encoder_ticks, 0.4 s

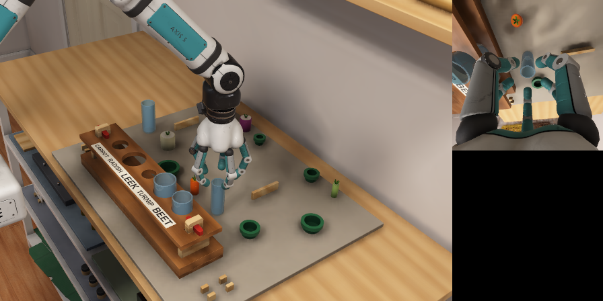R joints 13 33 104 0 43 52, 578 -119 975, 0 0 -100, 43 -90 0, 55, tips 0 -36 147, 34 -11 147, 21 29 147, -21 29 147, -34 -11 146. Torso joints 754. Base. Camera 3 -905 1729, 49 65 -58, 82 -58 4
2195,2422,3231,2045,2539,2637,55,0,-36,147,34,-11,147,21,29,147,-21,29,147,-34,-11,146,754,0,0,2048

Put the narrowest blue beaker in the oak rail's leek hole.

2194,2432,3230,2046,2528,2636,49,0,-32,147,30,-10,147,18,25,147,-19,26,147,-31,-10,147,754,0,0,2048
